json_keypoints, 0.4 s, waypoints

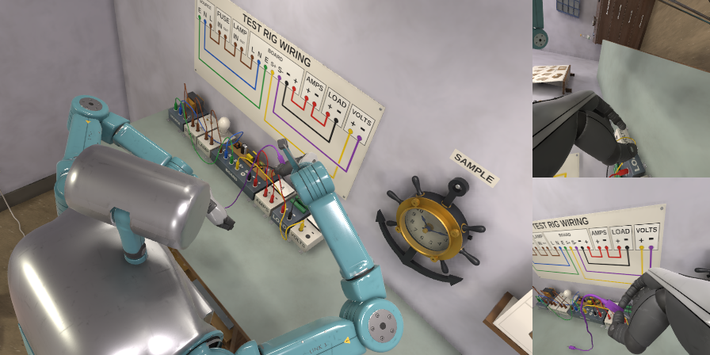R 483 48 420, -8 73 -68, 99 -2 -13, 1, tips 18 34 106, 19 56 108, 6 45 65. L 414 155 135, 56 0 -83, -1 100 0, 16, tips 15 -25 124, 15 -68 125, 6 -43 74. Base. Camera -79 -393 1136, 52 44 -73, 75 -65 13
{"right": {"points": [492.3, -39.5, 502.4, 472.6, 47.8, 421.7, 493.5, 47.4, 418.9], "thumb": [17.6, 34.3, 106.1], "index": [18.5, 56.2, 107.8], "middle": [6.3, 44.5, 64.6]}, "left": {"points": [347.5, 154.3, 235.1, 414.3, 172.6, 135.5, 414.5, 136.9, 135.5], "thumb": [15.0, -25.2, 124.3], "index": [15.2, -68.3, 125.3], "middle": [5.9, -43.4, 74.3]}, "base": [0.0, 0.0, 0.000]}

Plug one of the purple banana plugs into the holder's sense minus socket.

{"right": {"points": [497.6, -10.5, 568.5, 476.4, 91.0, 507.2, 496.4, 91.0, 503.6], "thumb": [17.6, 37.2, 104.8], "index": [19.4, 53.4, 106.5], "middle": [6.3, 44.7, 64.7]}, "left": {"points": [347.6, 154.5, 235.5, 414.5, 173.0, 136.0, 414.7, 136.7, 136.0], "thumb": [14.9, -25.0, 124.4], "index": [14.6, -69.8, 125.2], "middle": [5.8, -43.4, 74.2]}, "base": [0.0, 0.4, 0.000]}
